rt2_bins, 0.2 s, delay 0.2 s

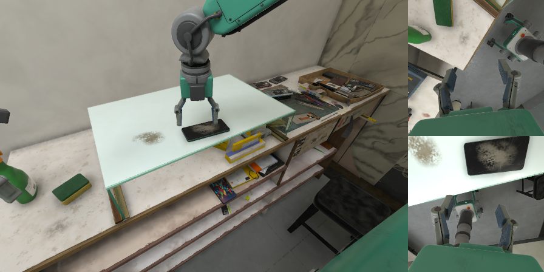R 480 -224 237, 3 -3 -100, -43 -91 1, 82. L 481 204 228, 1 -2 -100, -71 -71 1, 82. Base. Head -30 40. Camera 117 -32 526, 66 -39 -64, -50 -87 1

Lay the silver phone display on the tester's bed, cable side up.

0 128 126 128 129 128 128 75 128 126 129 129 128 128 74 132 91 129 128 128
